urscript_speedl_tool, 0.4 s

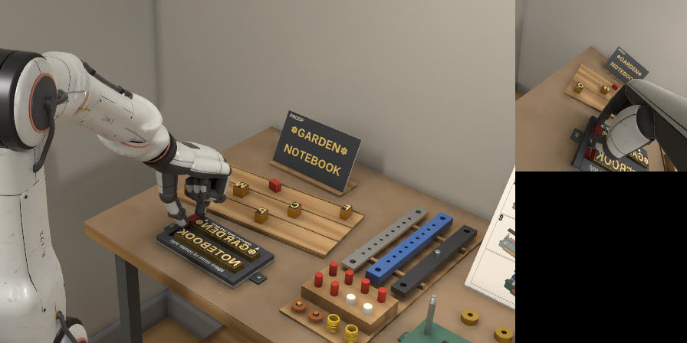R -102 829 1219, 4 100 3, 67 -5 74, 9, tips 22 46 176, 22 90 179, 10 64 89, -14 61 79, -31 60 72. Base. Camera 870, 1 52 86, 100 -3 0

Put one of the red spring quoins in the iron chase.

speedl(in_tool([-0.001, 0.013, -0.050, 0.01, 0.00, -0.05]), a=5)
rq_move(214)
set_thumb([0.000, -0.021, -0.001])
set_index([-0.003, 0.017, -0.002])
set_middle([-0.001, -0.002, 0.021])
set_ring([0.001, -0.005, 0.019])
set_little([0.000, -0.007, 0.016])
set_base([0.000, 0.000, 0.000])
